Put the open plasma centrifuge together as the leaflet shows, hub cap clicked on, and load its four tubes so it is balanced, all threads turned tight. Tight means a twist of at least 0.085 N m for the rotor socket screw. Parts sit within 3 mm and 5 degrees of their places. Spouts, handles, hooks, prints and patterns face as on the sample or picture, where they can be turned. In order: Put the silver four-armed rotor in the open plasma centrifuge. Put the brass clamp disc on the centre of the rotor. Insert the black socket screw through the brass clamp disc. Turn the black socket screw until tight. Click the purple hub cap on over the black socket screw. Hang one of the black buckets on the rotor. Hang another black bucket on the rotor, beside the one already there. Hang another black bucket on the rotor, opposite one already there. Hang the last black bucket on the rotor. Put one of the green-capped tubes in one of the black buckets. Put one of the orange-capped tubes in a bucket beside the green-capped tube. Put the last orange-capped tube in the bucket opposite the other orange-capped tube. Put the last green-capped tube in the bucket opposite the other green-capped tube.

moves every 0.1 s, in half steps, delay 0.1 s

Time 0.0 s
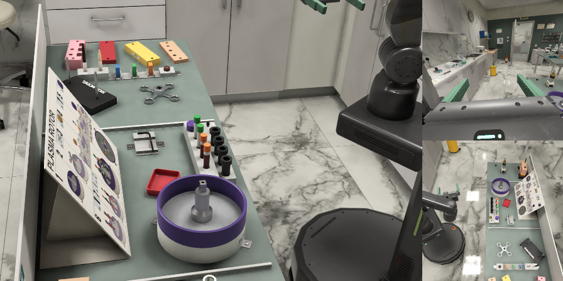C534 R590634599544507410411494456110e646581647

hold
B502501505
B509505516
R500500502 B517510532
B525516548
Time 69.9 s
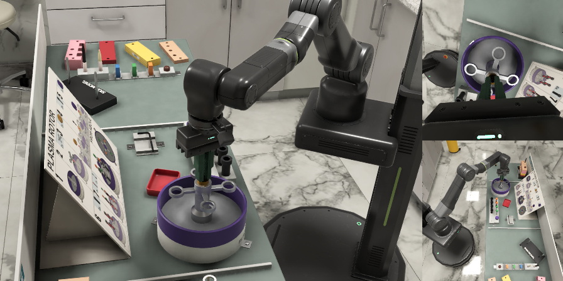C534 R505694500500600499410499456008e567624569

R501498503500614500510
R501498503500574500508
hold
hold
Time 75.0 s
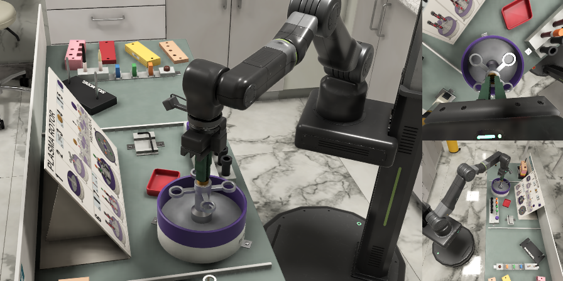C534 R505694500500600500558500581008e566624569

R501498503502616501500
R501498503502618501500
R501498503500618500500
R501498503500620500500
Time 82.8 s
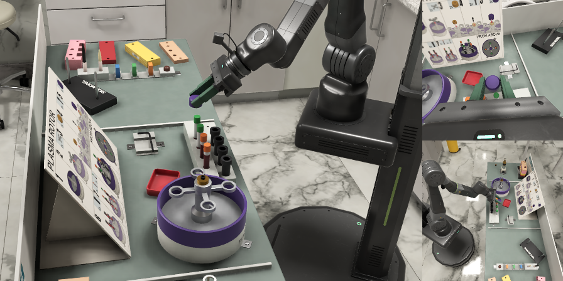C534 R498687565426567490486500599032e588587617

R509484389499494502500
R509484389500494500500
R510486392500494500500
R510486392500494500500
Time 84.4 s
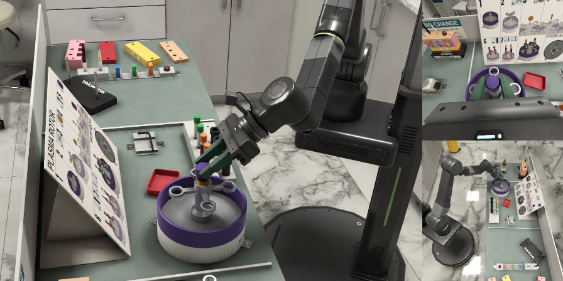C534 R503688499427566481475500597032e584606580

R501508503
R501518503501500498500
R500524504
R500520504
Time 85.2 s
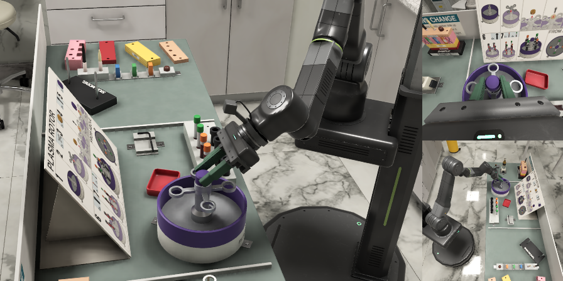C534 R503694500427566481475500597032e583608578

R501526503
hold
hold
R501518503
R501512503
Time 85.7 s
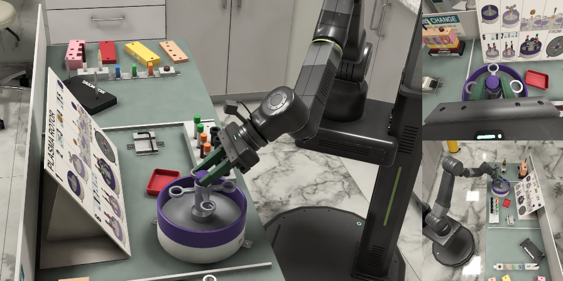C534 R503694500427565481475500597032e583608578

R501506503
R501500503501500498510
R501500503501500498509
hold
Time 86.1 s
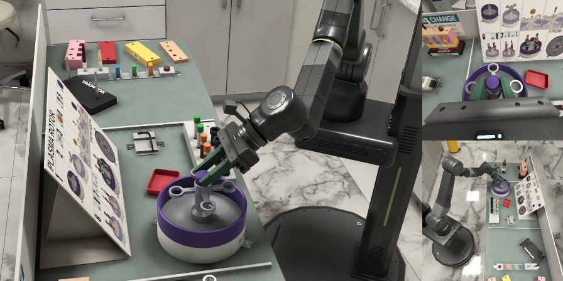C534 R503694500428566482475500597041e583608578

hold
hold
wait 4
R507480504
R515458506
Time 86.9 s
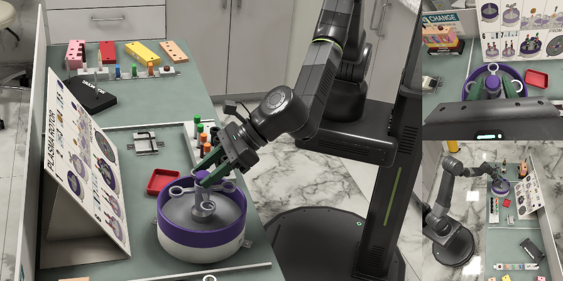C534 R503694500428567482475499597041e584607579

R525438517
R530434532500500500497
R535450555498500499497
R536476577499502497500
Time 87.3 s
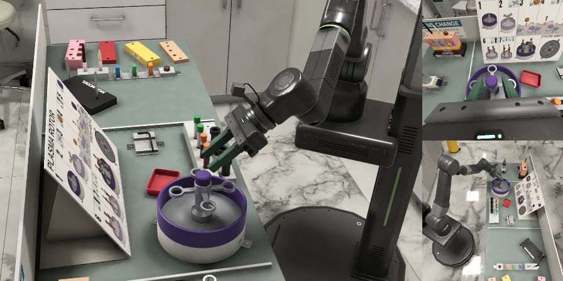C534 R508683503428567482475500597041e588601585

R534506589
R529528593502502497500
R526540594
R527540592500502496500
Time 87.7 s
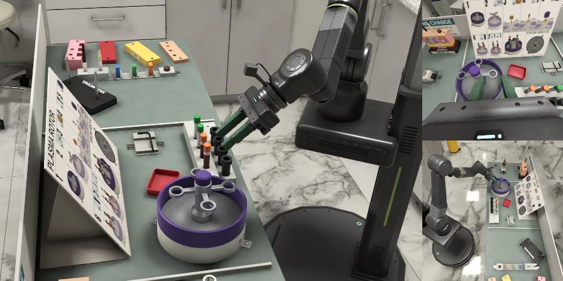C534 R515683520429568482476500597038e593593598

R527540592
R525540589501502498497
R518546576502500497500
R511552557
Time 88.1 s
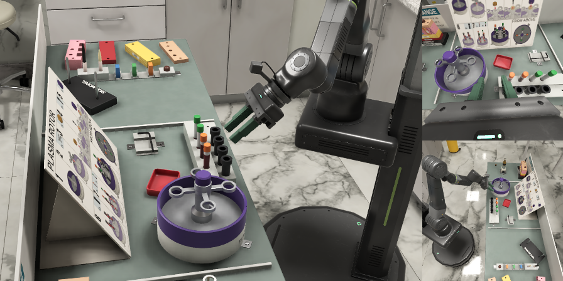C534 R521691539429569483477500597038e594589607

R500552535
R494548518
R493536508
R496526502
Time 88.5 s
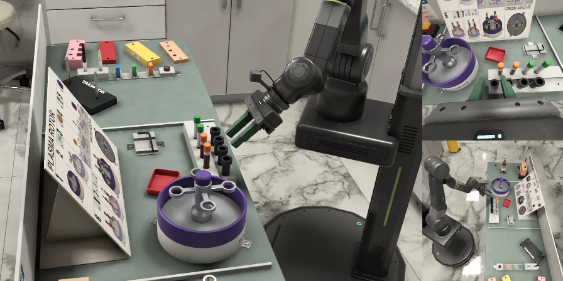C534 R521702547430570483477500597035e590590606

R497512501
hold
hold
hold
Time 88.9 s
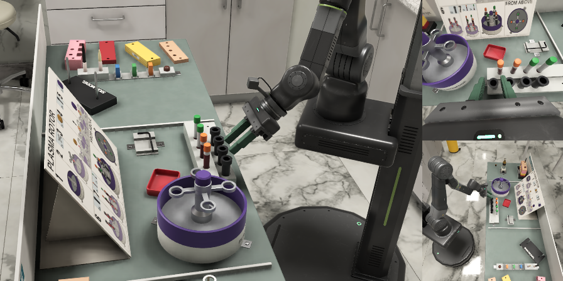C534 R520706548431570483476500597035e588592603

R497510501
R493524500500502500500
R491532499
R491532499
R493528500
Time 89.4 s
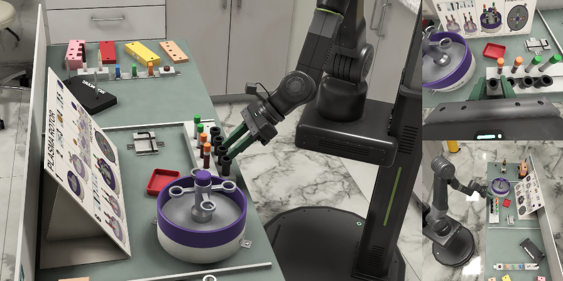C534 R519710547430570484477500597035e585594600

R495524501
R497514501
hold
hold
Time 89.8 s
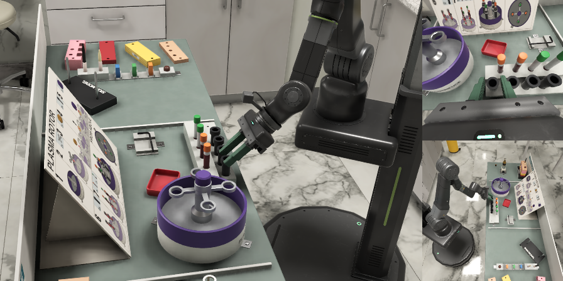C534 R518715547430570484477500597035e581596597

R501498503498500499488
hold
hold
hold
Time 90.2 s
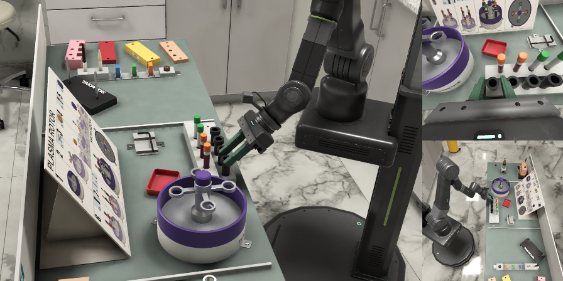C534 R518715547431570484477500597035e581596597

hold
hold
R500500500499500502495
hold
R501500503
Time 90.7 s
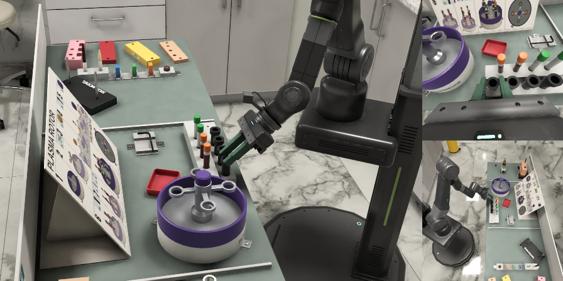C534 R518715547430570484477500597028e581596597

hold
hold
R501480503
R499458502
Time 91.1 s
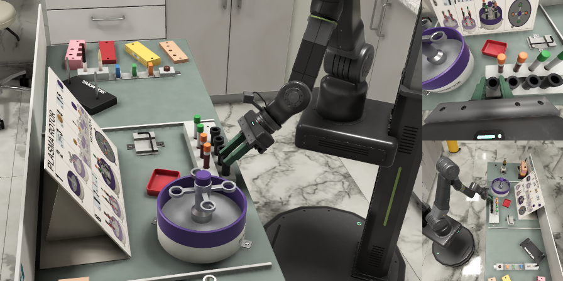C534 R518715547430570483477500597028e582596598

R500434500
R499420495
R490414485
R482418471
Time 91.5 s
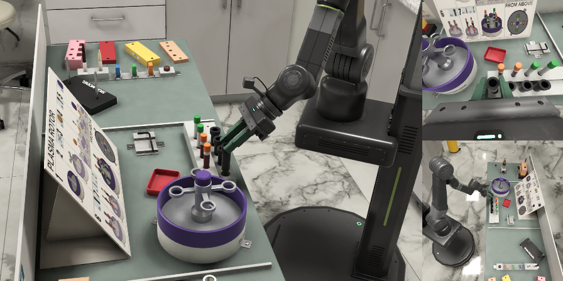C534 R518703546430570483477501597028e588591604

R473428454500498500500
R465436440
R458448429502496501500
R455458423
